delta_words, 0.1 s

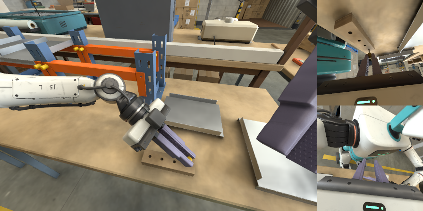R 131 108 56, -50 71 -50, -86 -44 25, 32. L 77 313 132, 72 59 -37, 46 -1 89, 12. Base. Head -7 43. Camera 371, 0 68 73, 100 0 0

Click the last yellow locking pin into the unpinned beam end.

R right 0 L left 4 up 20 away 18 tipaway 7 tipright 2 close 12 B500500500
